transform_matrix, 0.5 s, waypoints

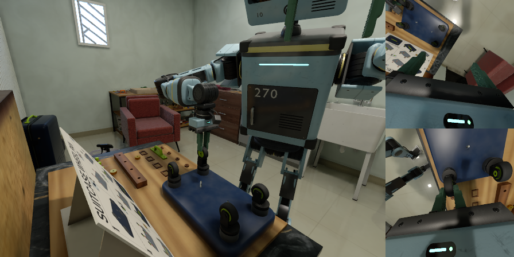R 369 -197 156, 0 0 -100, 95 -30 0, 19. L 485 117 513, 0 0 -100, 0 100 0, 110. Base. Camera 927 125 439, -79 -53 -31, -56 83 3
right matrix: 0.302 0.953 -0.003 0.369 0.953 -0.302 0.000 -0.197 -0.001 -0.003 -1.000 0.156; gripper: 0.019
left matrix: -1.000 -0.003 0.001 0.485 -0.003 1.000 -0.002 0.117 -0.001 -0.002 -1.000 0.513; gripper: 0.110
base: 0.000 0.000 0.000

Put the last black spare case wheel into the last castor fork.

right matrix: 0.302 0.953 -0.002 0.370 0.953 -0.302 0.000 -0.197 -0.001 -0.002 -1.000 0.132; gripper: 0.009
left matrix: -1.000 -0.002 0.001 0.484 -0.002 1.000 -0.002 0.117 -0.001 -0.002 -1.000 0.513
